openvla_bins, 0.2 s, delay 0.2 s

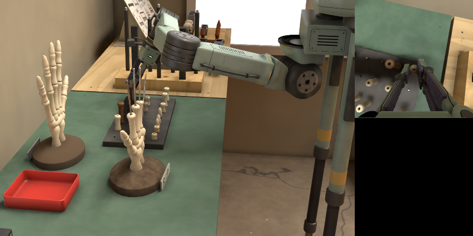R -155 -124 1799, -48 83 29, -14 -40 91, 18. Base. Camera 1491, 1 -92 -40

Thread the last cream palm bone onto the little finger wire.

128 123 126 128 128 128 21 128 128 128
